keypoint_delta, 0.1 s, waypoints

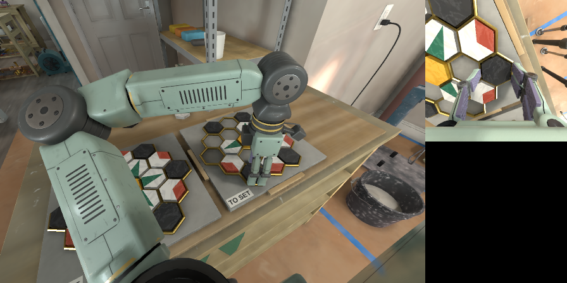R 112 365 281, 0 100 0, -2 1 -100, 62. Base. Head -26 43. Camera 418, 0 69 73, 100 0 0

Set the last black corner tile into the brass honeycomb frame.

R482482510501500507500500495 B500499500 E501500
